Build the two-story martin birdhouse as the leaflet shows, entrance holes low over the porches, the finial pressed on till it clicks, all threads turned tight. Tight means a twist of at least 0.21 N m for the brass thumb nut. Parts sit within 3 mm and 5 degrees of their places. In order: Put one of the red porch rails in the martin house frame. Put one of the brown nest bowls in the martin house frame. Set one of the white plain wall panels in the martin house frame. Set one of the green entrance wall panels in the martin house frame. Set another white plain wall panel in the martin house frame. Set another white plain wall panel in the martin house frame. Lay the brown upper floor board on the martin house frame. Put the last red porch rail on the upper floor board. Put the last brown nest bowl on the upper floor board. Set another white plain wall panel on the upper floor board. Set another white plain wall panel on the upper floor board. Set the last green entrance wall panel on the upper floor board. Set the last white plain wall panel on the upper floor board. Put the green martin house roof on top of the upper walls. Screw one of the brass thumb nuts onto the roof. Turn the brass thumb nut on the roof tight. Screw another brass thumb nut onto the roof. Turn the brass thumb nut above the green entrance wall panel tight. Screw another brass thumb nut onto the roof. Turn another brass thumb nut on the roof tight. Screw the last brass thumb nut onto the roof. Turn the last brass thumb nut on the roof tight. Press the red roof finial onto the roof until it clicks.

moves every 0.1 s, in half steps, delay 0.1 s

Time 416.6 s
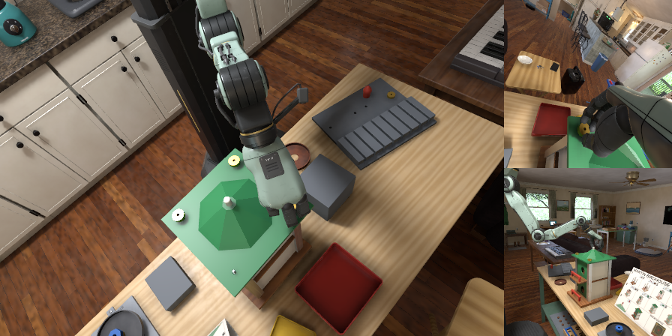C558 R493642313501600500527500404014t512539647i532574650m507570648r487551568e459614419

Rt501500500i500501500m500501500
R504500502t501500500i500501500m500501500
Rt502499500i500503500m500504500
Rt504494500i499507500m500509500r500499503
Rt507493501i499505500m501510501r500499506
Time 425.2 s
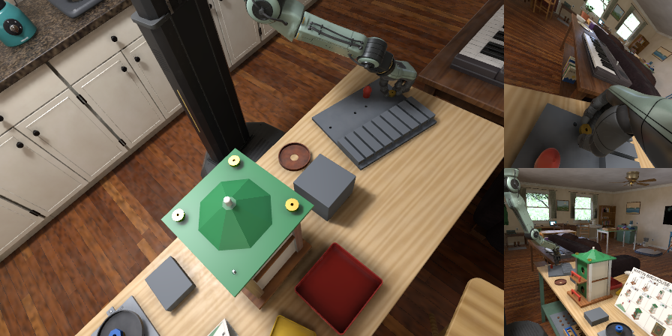C558 R588715448500600500597500526020t520536649i530574650m508576650r487550569e486618455

R500452466500506500500
R500448444500508500500r499502499
R498442420500510500500t500509497i499496498m500495498
R494438402500514500500t500511497m500494498
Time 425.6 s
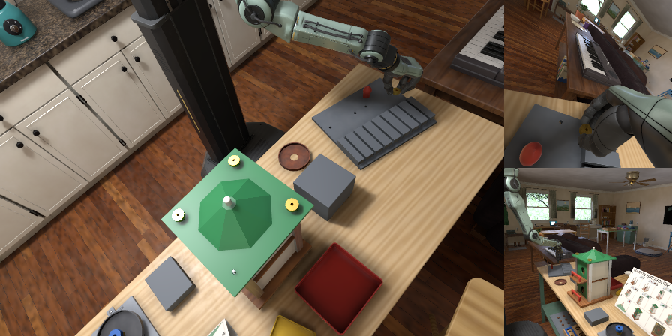C558 R588703437501600500598499520019t519536648i531573650m508576650r486552567e482619453

R489438394500516500500
R485440391500516502500t501511497
R481442389498516502500
R479442389498516502500
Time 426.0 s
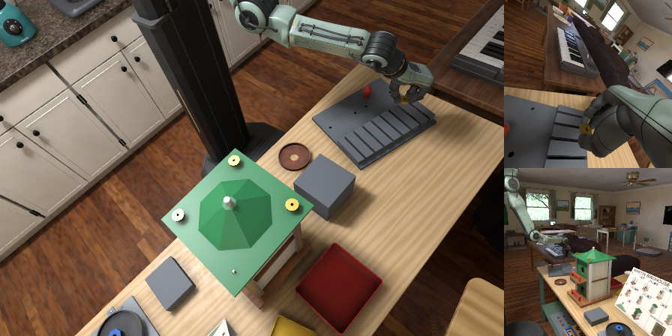C558 R585690413501600500600499508019t519537648i531574649m508576650r486552567e480619447

R475444389498516500500
R469448389498516500500
R463450392500516502500
R461448392500516502500
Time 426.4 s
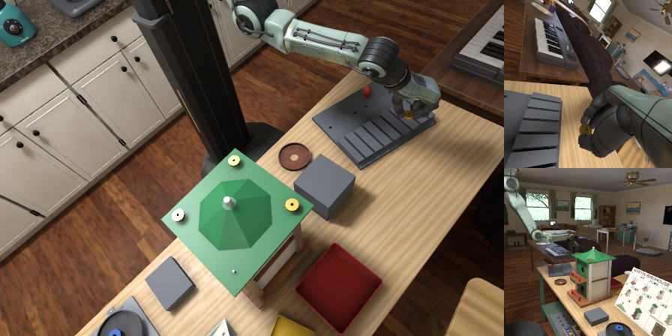C558 R579679391501600499600499497019t519537648i531574649m508576650r486552567e480617441

R455450392498518500500
R451450394498518500500t501509498
R445450398500516502500t501510497m499493497
R442452400500516502500
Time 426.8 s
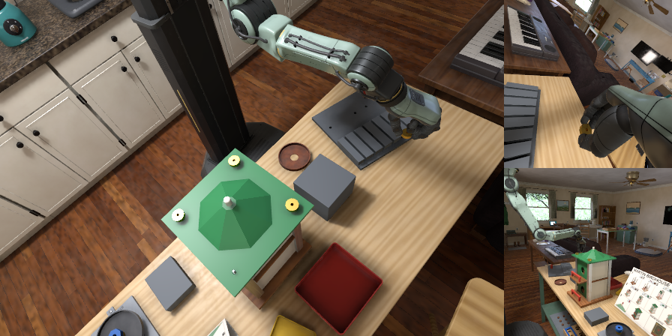C558 R567667365501600499598499483019t519537648i531574649m508576650r486552567e479614429

R438454403498516502500t501509498m500494498
R434454405498516502500t501508498i500497499m500495498
R432452407498516500500
R426454409500514500500t500508498i500498500
